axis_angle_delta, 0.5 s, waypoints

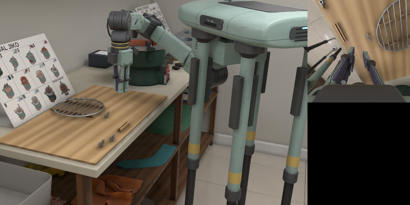R 272 378 138, 0 0 -100, 95 30 0, 24. Base. Camera -1030 949 606, 82 -45 -35, -47 -88 3

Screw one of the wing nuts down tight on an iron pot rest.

position: -16.9 10.5 -5.8; rotation: 0.00 0.01 1.00 22.7
base: 0.0 0.0 0.0
